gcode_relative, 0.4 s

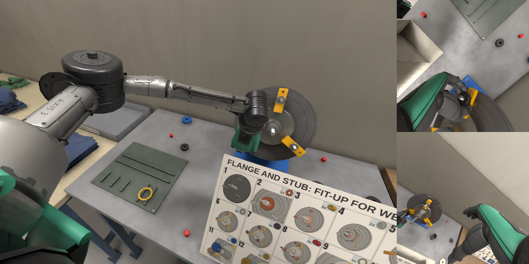R 473 -151 594, 0 0 -100, 100 0 0, 96, tips 15 -12 123, 21 106 124, 4 106 125, -13 107 122, -28 104 102. L 555 92 178, 87 1 -49, 49 -12 86, 31, tips 17 -24 124, 24 -68 125, 6 -71 125, -9 -40 60, -21 -40 55. Base. Head 26 39. Camera 87 37 572, 68 33 -65, 43 -90 -1

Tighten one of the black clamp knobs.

T2 G91 G1 X0.0 Y-1.0 Z0.5 A38.2 B8.4 C-21.2 S15.8
T2 M100 (ring) -0.9 -0.9 -1.8
T2 M100 (little) -0.4 -1.0 -2.0
